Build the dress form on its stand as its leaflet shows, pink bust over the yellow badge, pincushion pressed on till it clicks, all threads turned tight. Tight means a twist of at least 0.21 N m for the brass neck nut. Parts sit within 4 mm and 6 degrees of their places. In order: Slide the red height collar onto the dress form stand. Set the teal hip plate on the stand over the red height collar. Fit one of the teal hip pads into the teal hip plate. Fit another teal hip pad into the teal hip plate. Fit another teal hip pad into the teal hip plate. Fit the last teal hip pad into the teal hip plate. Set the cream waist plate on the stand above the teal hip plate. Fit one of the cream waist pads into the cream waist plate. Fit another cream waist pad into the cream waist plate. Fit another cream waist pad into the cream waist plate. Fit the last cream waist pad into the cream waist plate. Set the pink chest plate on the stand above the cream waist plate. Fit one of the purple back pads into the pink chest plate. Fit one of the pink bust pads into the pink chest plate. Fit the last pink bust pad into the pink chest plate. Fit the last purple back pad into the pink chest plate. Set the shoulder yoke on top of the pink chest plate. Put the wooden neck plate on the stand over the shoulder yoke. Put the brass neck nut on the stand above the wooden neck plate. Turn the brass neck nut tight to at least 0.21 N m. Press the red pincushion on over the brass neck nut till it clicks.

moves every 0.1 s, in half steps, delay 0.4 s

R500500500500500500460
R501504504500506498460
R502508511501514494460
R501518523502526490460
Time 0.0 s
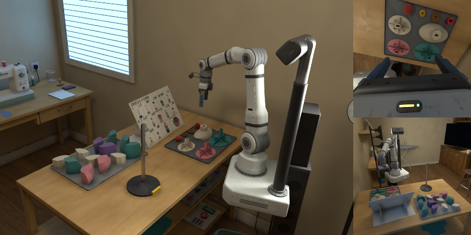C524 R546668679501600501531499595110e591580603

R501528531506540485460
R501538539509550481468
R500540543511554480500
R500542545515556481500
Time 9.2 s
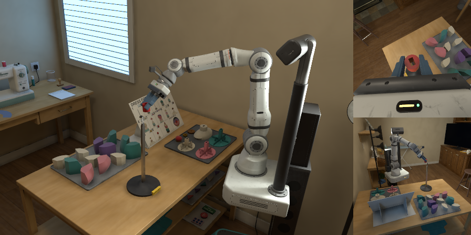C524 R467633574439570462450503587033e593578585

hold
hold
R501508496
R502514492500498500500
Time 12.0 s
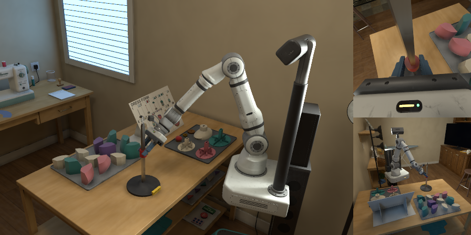C524 R463695568438566457443500582033e559588588

R500578502
R500564502
R500544502
R500530502
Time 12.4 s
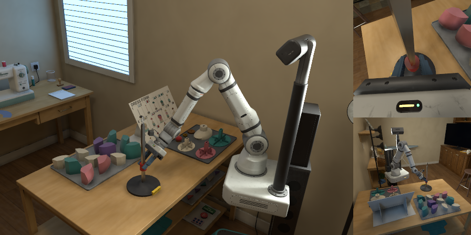C524 R463714568438566457443500582033e544596589

R501514502
hold
hold
R500500502500500500521
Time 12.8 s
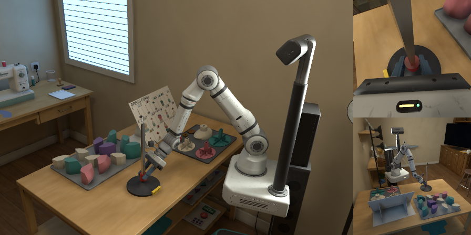C524 R463725568438566457443500582033e537602590

hold
hold
hold
hold
hold
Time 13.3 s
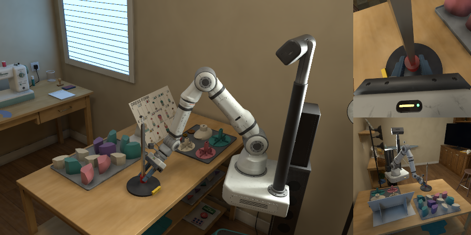C524 R463727568438566457443500582033e535603590

R500498500
hold
R504496501
R514484510
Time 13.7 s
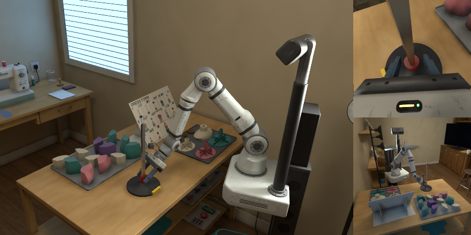C524 R463727568438566457443500582054e535603590

R525470523
R534456547501502502500
R539450571501502504500
R535452601500502508500
R532458623500502510500
R538464633500504510500
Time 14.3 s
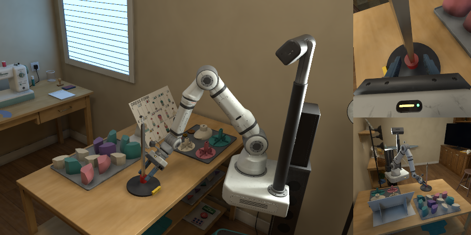C524 R465724570438566457443500582054e539601591

R547466630500504510500
R559466625502504511500
R568468619502502509500
R580470612502502507500
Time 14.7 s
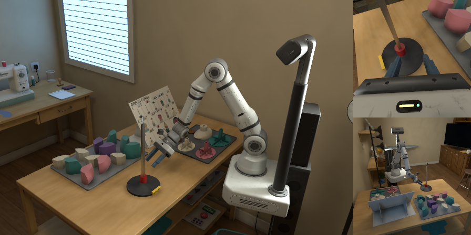C524 R473715589434563459445497583054e549594601

R589472608501502504500
R597472601501502504500
R600474600503500505500
R600476598503496503500
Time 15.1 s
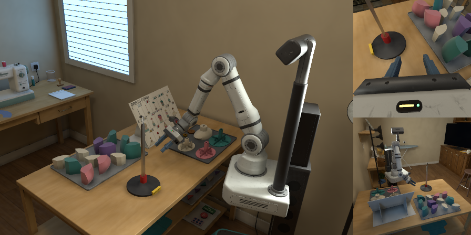C524 R484708614429558460447493584054e561591613

R600480598505492503500
R600486600506488501500
R599490602506484499500
R596496605507480498500
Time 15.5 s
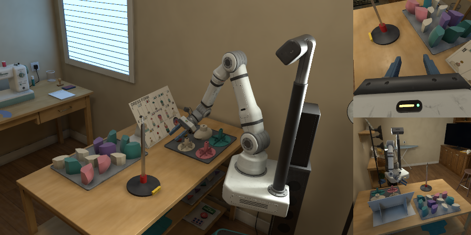C524 R506702638426556462448489585054e577589623

R596502605507478496500
R601508602506476491500
R604510597505478489500
R612512591503480486500
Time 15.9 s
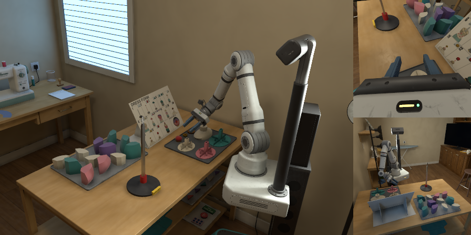C524 R527699658430557457441486579054e587591633

R618514584504482484500
R624514577502482482500
R623516569500484482500
R612532556500488484500
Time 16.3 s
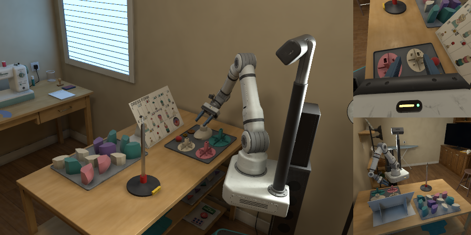C524 R545700676439562451430486570054e592596642

R591548542499492485500
R556554526
R524548512499498496500
R505530503500498498500
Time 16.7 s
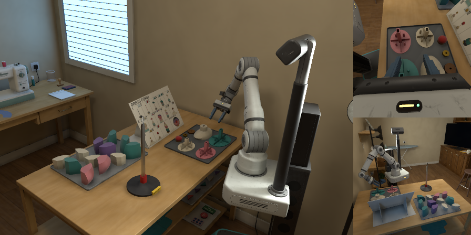C524 R573703693454569445420495560054e602606654

hold
hold
hold
hold
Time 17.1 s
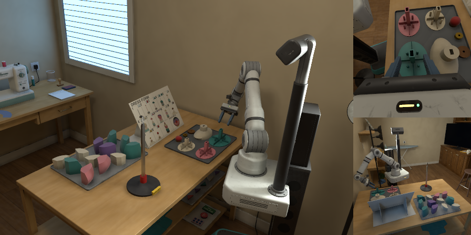C524 R583712697459571443419500558054e605611659

R492512490500500500485
R484524480
R480536473
R480538471
R482534471
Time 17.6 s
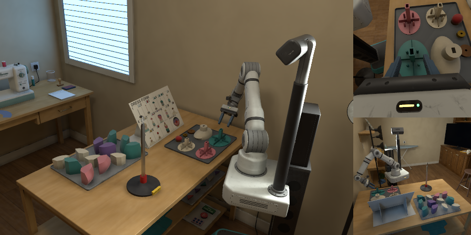C524 R583713697460571443418500558054e604612660

R483528477
R491516487
R497506495
hold
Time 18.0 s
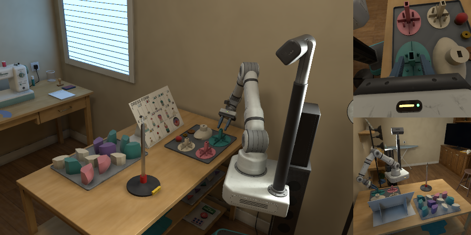C524 R580719693459571443418500558039e603613660

hold
hold
R500500500500500500494
hold
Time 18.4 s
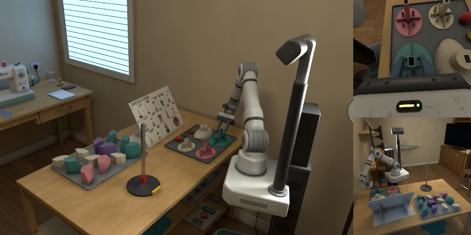C524 R578723689460571443418500558039e601613661

hold
R500500500500500500494
hold
R500500500500500500494
hold
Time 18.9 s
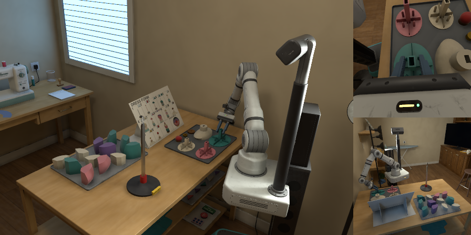C524 R577723689460571443418500558033e601613661

R500498500500500500494
hold
R500500500500500500494
R500500500
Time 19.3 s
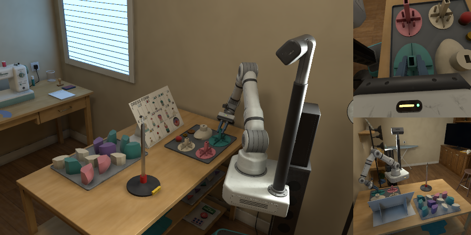C524 R577723689460571443418500558021e601613661

hold
hold
hold
hold
hold
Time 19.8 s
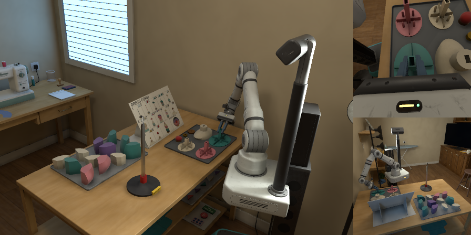C524 R577723689460571443418500558016e601613661

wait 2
R500488500
R500466500
R487438495502500499500
R462416487503502495500
R436406474506502493500
R419402460506502491500
R416402449506502493500
R415404441506502493500
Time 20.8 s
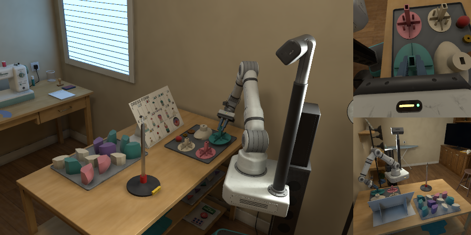C524 R576715689460572444418500558016e600606654

R417406433507504496500
R422408424507504496500
R428412413507504498500
R435416409507504498500
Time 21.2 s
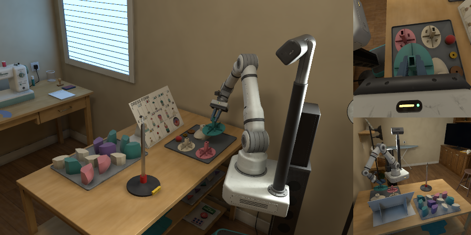C524 R562698682463577447419502559016e594596641

R439418403504504499500
R440420397504504501500
R439426395503502503500
R435430394503502503500
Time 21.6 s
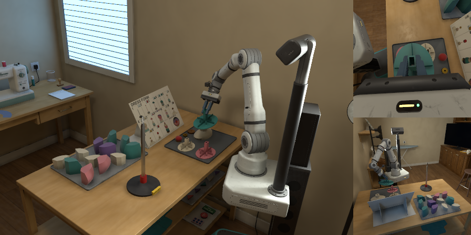C524 R544678664465581453421501562016e591583613

R429432395
R424436396501500504500
R420436397499498506500
R417438398496498507500
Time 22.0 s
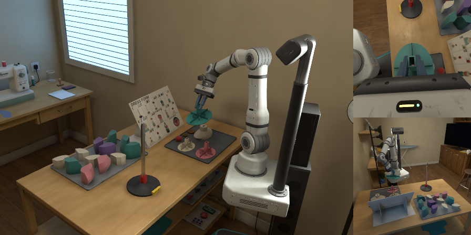C524 R532662644464583457423499563016e597578592

R416438396494498507500
R418440394492496506500
R426440388490496506500
R433440385490494508500
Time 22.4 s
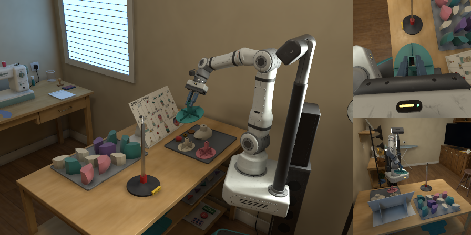C524 R519651625462583458423496563016e602578584

R442438379488494507500
R454436376486494505500
R454442384487496503500
R444450400489496504500
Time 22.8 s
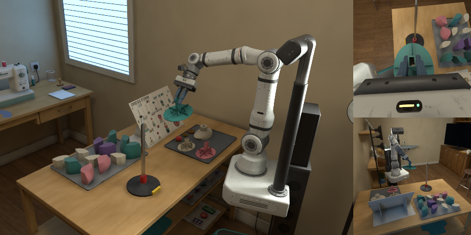C524 R503639604460579454422496562016e605578583

R428466429491496502500
R417486462
R413500483
R414506492500500502500
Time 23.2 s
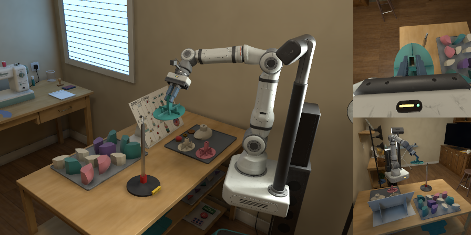C524 R493627579459574447419498559016e605578583

R424508492
R438510491
R458506494
hold
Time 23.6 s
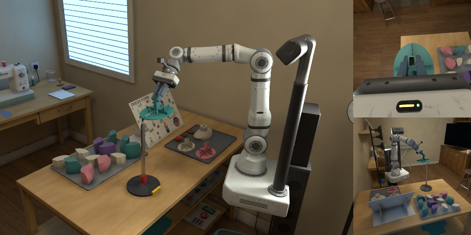C524 R478623569460572444418500558016e593578586

hold
hold
hold
R498508500500500502500
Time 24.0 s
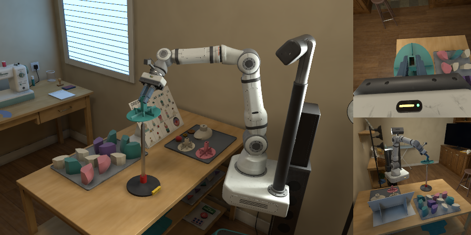C524 R465625567460572444418499558016e580580587

R500516498
R500520498
R500520500
R500526500
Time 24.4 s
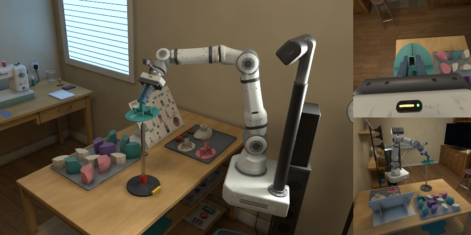C524 R464624567459572444418499558016e580580587

R500532500
R502532500
R502532500
R500532502
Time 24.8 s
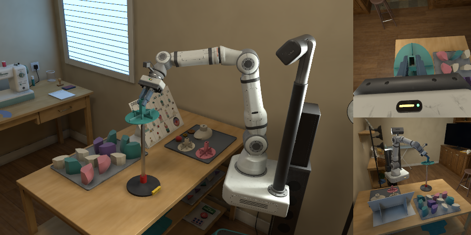C524 R464628567459571443418499558016e580580587

R500534500
R500536500
R502542500
R500558500
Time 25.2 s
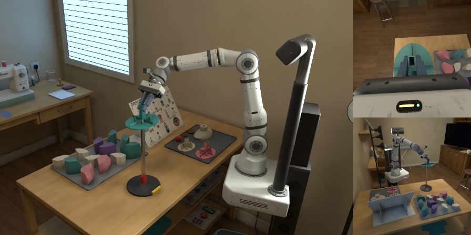C524 R464635567459571443418499558016e580580588

R500576500
R500588500
R500592500
R500594500
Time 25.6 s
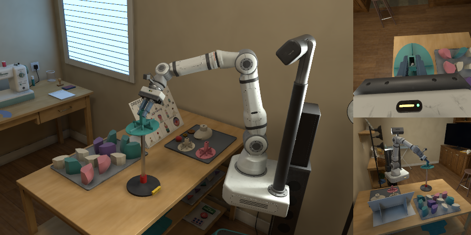C524 R464642567459571443418499558016e578581588

R500594500
R500594500
R500594500
R500594500
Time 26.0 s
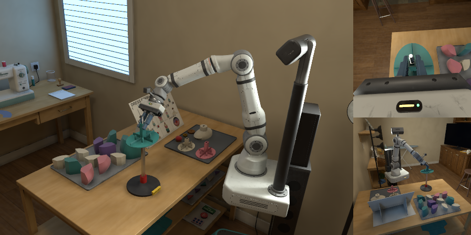C524 R464659567459571443418499558016e573582588

R500594500
R500594500
R500590500
R500578500
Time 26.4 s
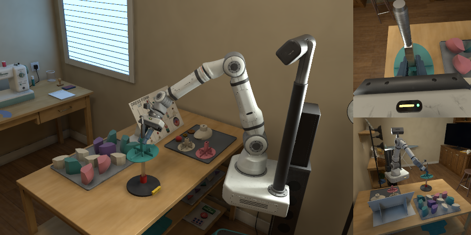C524 R464678567459571443418499558016e565585590

R500562500
R500544500
R500530500
R500514500
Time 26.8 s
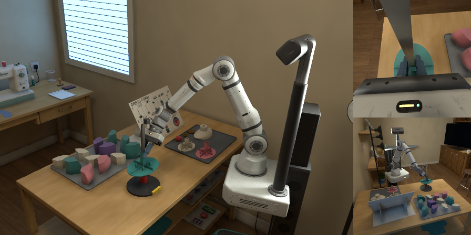C524 R464699567459571443418499557016e551592591

hold
hold
R500500500500500500520
hold
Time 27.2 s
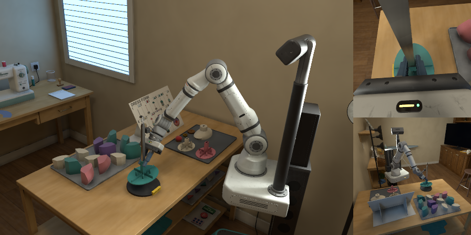C524 R464707567459571443418499557016e547595592

hold
hold
hold
hold
hold
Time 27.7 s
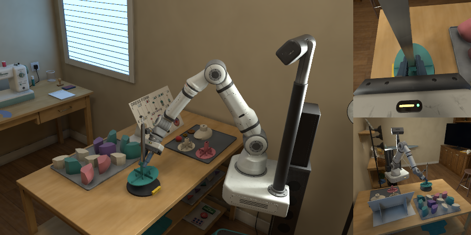C524 R464708567459571443418499557022e547595592

hold
R501496502
R507484512
R517466523498500500500
R533444533498504493500
R545428535495508485500
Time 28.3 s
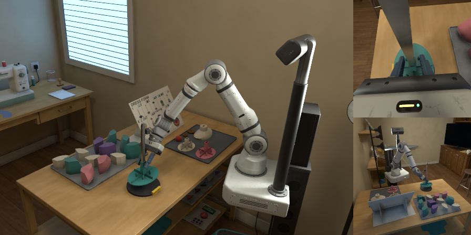C524 R464708567459571443418499557036e547595592

R558420532496514474500
R567418528496522464500
R575420532500530457500
R579424537505534454500
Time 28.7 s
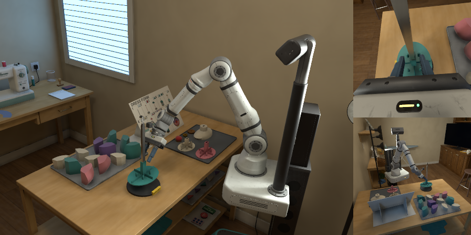C524 R469700572460571443419502559036e552591593

R581432548511540455500
R580438554516544459500
R579442558519548463500
R576446561522550468500
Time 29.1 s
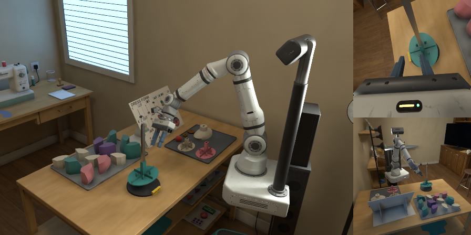C524 R484682580471581449436523574036e575582591

R571448564523552473500
R569450566524552477500
R567450565525554481500
R565454563526554486500
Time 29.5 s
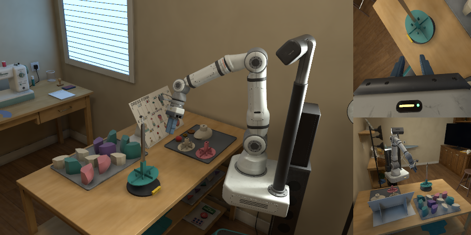C524 R498671590478591465466526590036e590579588

R556466557525548490500
R544482548520540493500
R525504533514528495500
R512520519509516498500
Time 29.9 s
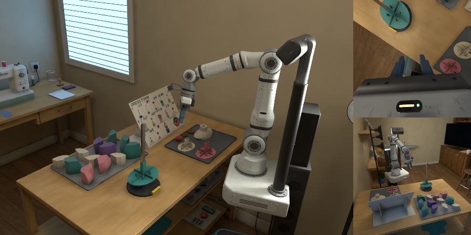C524 R512661603483598488504513599036e605578583

R502518509
hold
R500500500
hold
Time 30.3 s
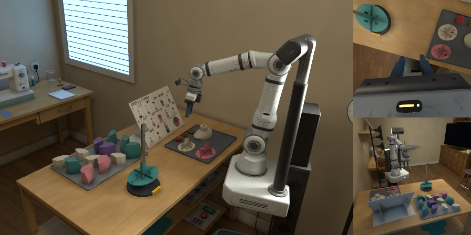C524 R520659611486599504529500596036e614579581

hold
R500496500
R500486500e500486500
R500470500e500470500
R500456500e500458500
R500448500e502456499
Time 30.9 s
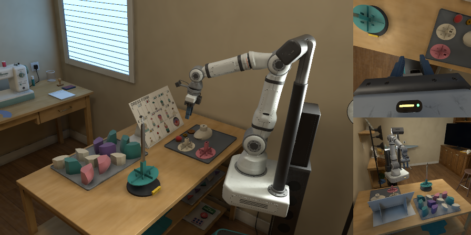C524 R520661612486599506530499595036e613579581

R500446500e502456499
R500452500e500456500
R500458500e500456500
R500456500e500456500
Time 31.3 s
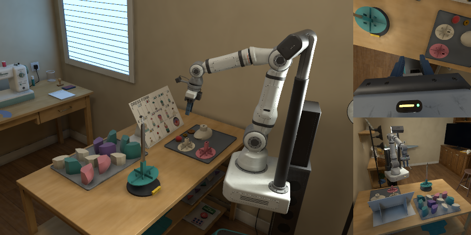C524 R520654612486599506530499595036e614574581

R500456500e500456500
R500456500e500456500
R500456500e500456500
R500456500e500456500
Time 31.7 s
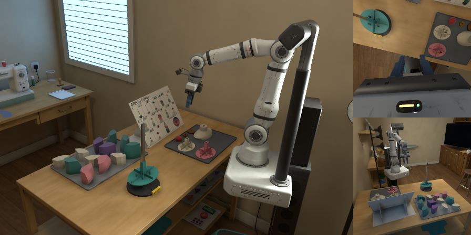C524 R520644612486599506530499595036e614565581

R500460500e500456500
R500472500e496456501
R500486500
hold
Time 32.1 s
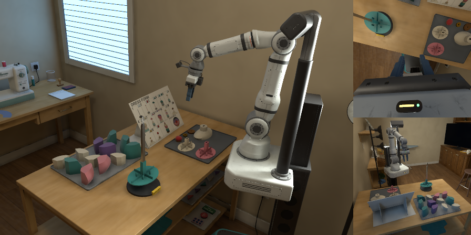C524 R520635612486599506530499595036e614556581

hold
hold
hold
hold
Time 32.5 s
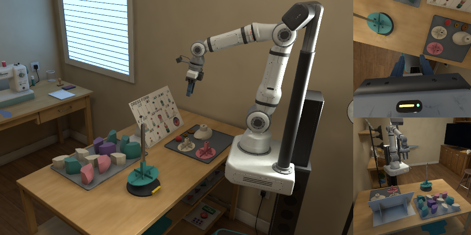C524 R520630612486599506530499595036e613548581

B500500499
B499500495
B499500488
B498500479
R500500502500502500500 B498500469
B497500459
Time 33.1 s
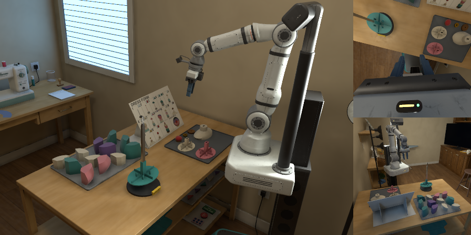C524 R520630612486599506530499595036e613548581

B496500450
B495500442
R502498500 B494500433
B494500425
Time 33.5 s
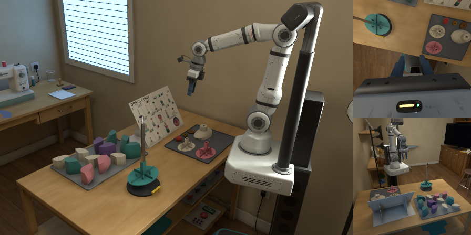C524 R522630615486599506535499594036e614548581

B493501417
B493501409
R502500499 B493500402
B493500395
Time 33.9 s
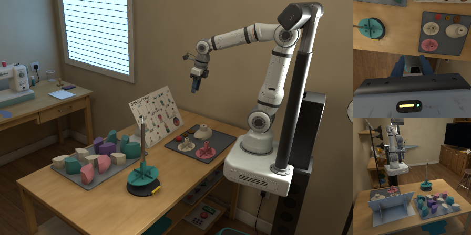C524 R528630625487599508545499589036e616548580

B491502390
B490502385
B492500382
R502502511 B491501378
